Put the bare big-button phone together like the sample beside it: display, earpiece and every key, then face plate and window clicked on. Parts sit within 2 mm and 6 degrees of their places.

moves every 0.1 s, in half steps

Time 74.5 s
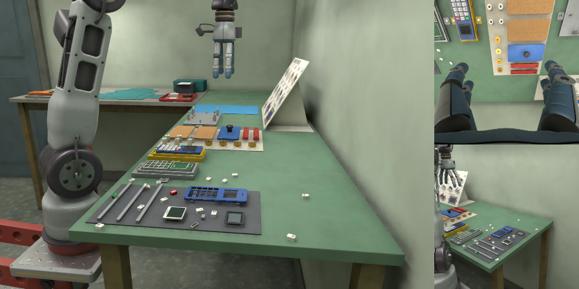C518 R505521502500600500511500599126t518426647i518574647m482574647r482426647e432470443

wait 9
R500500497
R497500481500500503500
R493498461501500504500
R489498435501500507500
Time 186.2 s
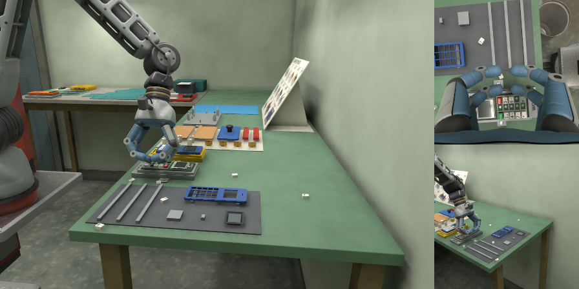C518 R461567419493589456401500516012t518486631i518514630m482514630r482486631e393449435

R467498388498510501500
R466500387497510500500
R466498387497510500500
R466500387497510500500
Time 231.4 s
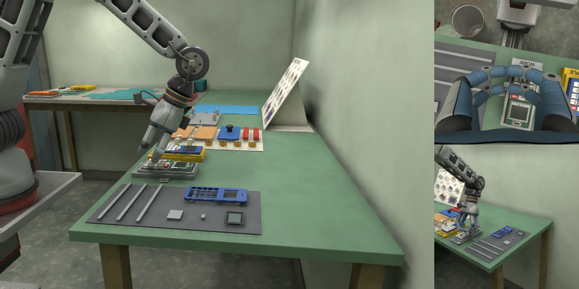C518 R457566427454588490481501598000t518494630i518507630m482509631r482489632e409456432

R496500517500408500500
R499502520500408500500
R500500518499408498500
R501500520499408498500
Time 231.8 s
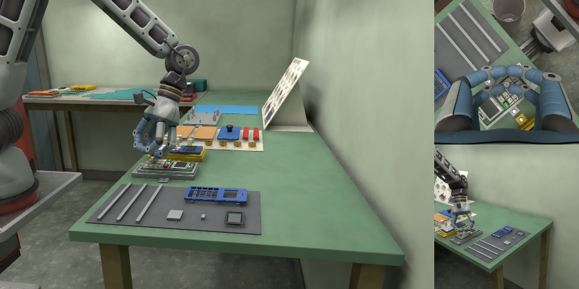C518 R457566430467588466429501571000t518494630i518507630m482509631r482489632e402453439

R501502520499410498500
R503506516500424500500
R503508510500442500500
R502508506500468500500
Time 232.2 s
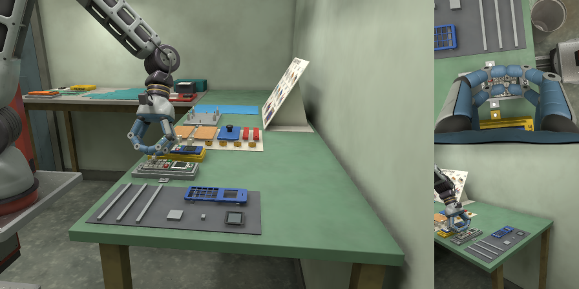C518 R458567433494588453401502515000t518494630i518507630m482509631r482489632e393450442

R500506503502488499500
hold
hold
hold
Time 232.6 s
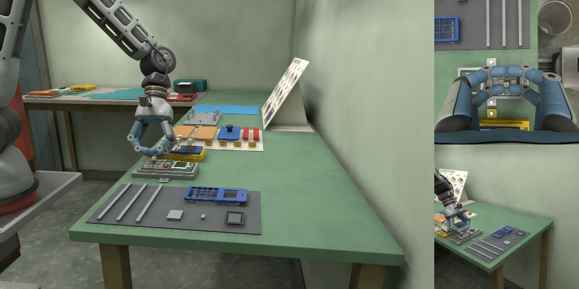C518 R458568433497588453400502509000t518494630i518507630m482509631r482489632e392449442

R499504496500500503500t500501499
R496508495498500504500
R497512497
R500512500
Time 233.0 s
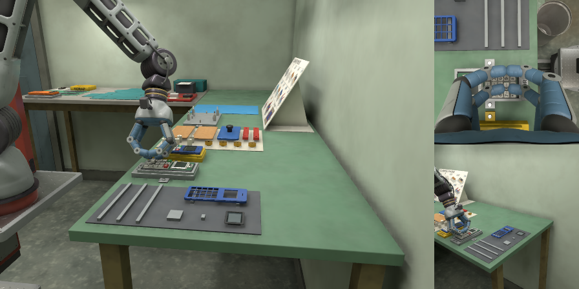C518 R458569433496588452400500509000t518494630i518507630m482509631r482489632e394450442

R500512500
R500508500
R500506500
R500502500
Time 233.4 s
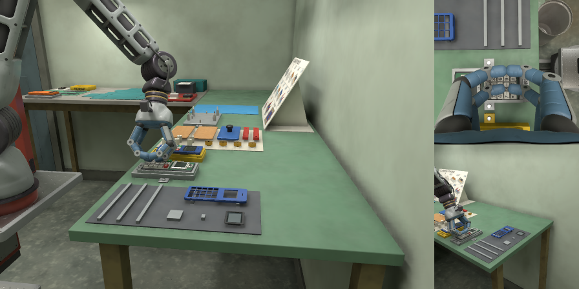C518 R458571433496588452400500509000t518494630i518507630m482510631r482489632e395450442

hold
hold
hold
Rt500499500i500500499m500497498r500503498
Rt500495500i500504500m500501499r500500498
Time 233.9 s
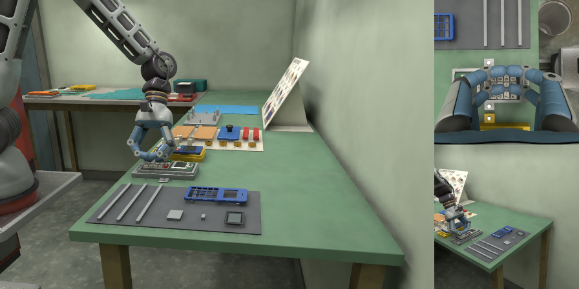C518 R458571433496588453400500509000t518493630i518507630m482510631r482489632e395450442

Rt500493501i500507501m500504499r500497499
Rm500505499
Rt500497500m500504500r500497500
Ri500502500m500502500
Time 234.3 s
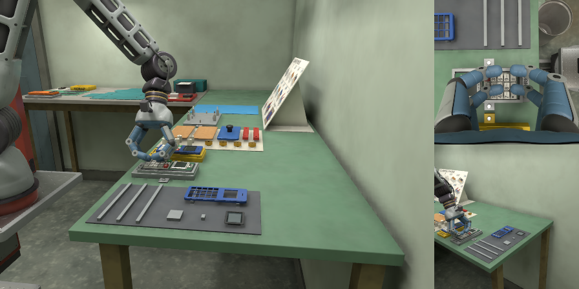C518 R458571433496588452400500509011t518486631i518513631m482514630r482486631e395450442

hold
R500498500501500502500
R502488499501504502500
R503480495503510500500
R518478482510532497500
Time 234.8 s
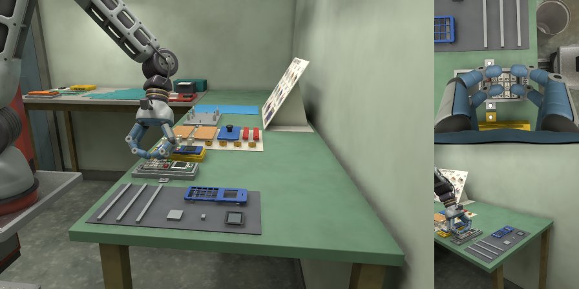C518 R458569432494588454401500513012t518486630i518514631m482514630r482486631e394450441

R537486463517554496500
R557494446520568493500
R567500437519570491500
R574502433518568487500
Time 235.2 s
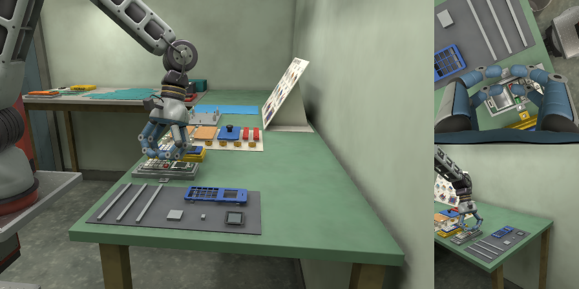C518 R468567423481594471416500554012t518486630i518514631m482514630r482486631e403453435

R577504433517568486500
R577502436513568484500
R578504438511568482500
R575504440509568479500
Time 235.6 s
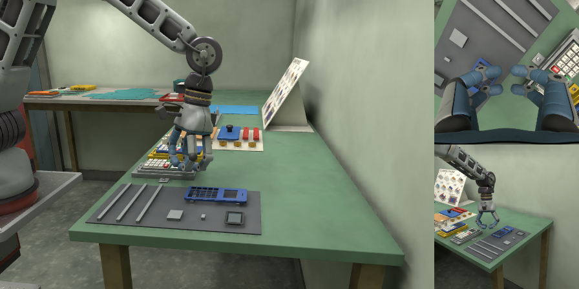C518 R484568410483598491452500587012t518486630i518514631m482514630r482486631e414459425

R574506445507568478500
R563510456505568478500
R549516468503564479500
R528518484500546484500
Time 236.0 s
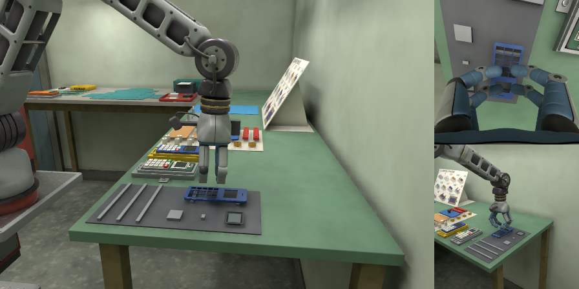C518 R498570401495600500499500600012t518486630i518514631m482514630r482486631e419463418

R512520495499526490500
R503512500499512496500
R500504500
hold
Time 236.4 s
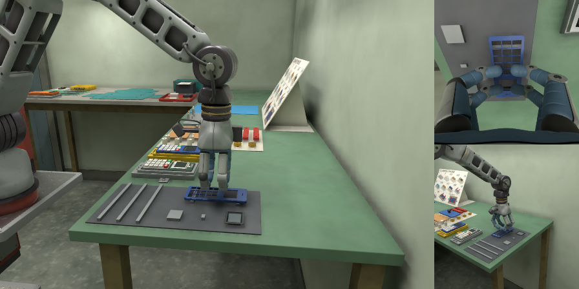C518 R500573400500600500511500599012t518486630i518514631m482514630r482486631e419463418

hold
R500502500t500498500i500502500m500501500r500499500
Rt500495500i500505500m500505500r500495500
R500504500t500492500i500508500m500508500r500492500
R500504500t500490500i500510500m500510500r500489500
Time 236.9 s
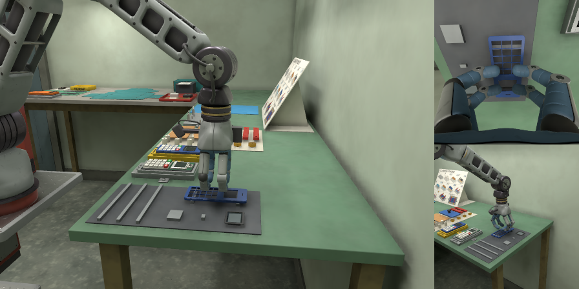C518 R500573400500600500511500599021t518481630i518518631m482518630r482482631e420463418

R500504500t500489502i500511500m500511500r500489500
R500504500t500489501i500512501m500512501r500488501
Rt500492502i500509502m500509502r500491502
R500504500
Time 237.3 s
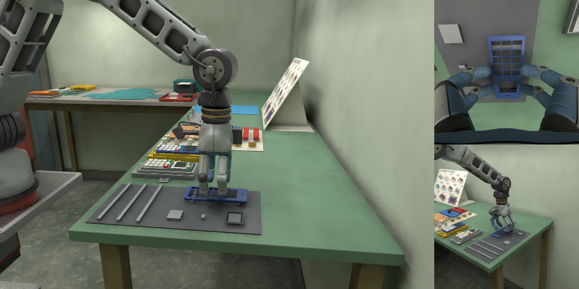C518 R500574400500600500511500599047t518468632i518531632m482531632r482469632e420464418

R498504501
R498504501m500501501
R500504500
hold
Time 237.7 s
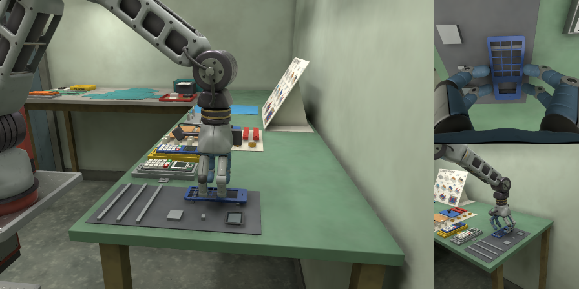C518 R500575400500600500511500599051t518467633i518533633m482534633r482466633e420464418

R500504500
R500504500
R500510500501500502500
R500514500
